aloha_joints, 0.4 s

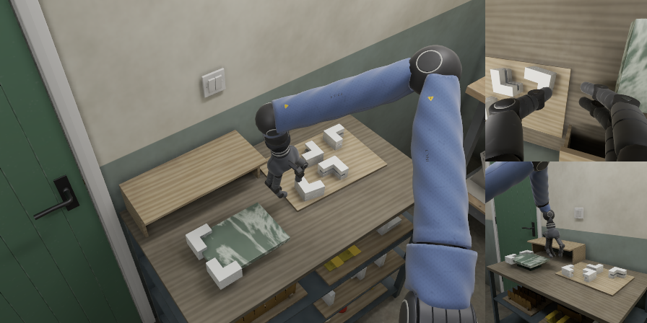R joints 1 122 -24 109 -70 18 59, 433 -808 131, -16 -15 -98, 69 69 -22, 50, tips 0 -37 176, 15 35 178, -15 36 178. Torso joints 595. Base. Camera 339 259 1305, 16 -69 -71, -98 -19 -4
[0.015, 2.137, -0.418, 1.900, -1.227, 0.309, 1.036, 0.33, 0.000, -0.037, 0.176, 0.015, 0.035, 0.178, -0.015, 0.036, 0.178, 0.595, 0.000, 0.000, 0.000]

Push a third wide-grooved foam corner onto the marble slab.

[0.048, 2.120, -0.535, 1.770, -1.220, 0.337, 1.034, 0.33, 0.000, -0.037, 0.177, 0.015, 0.035, 0.179, -0.015, 0.036, 0.178, 0.595, 0.000, 0.000, 0.000]
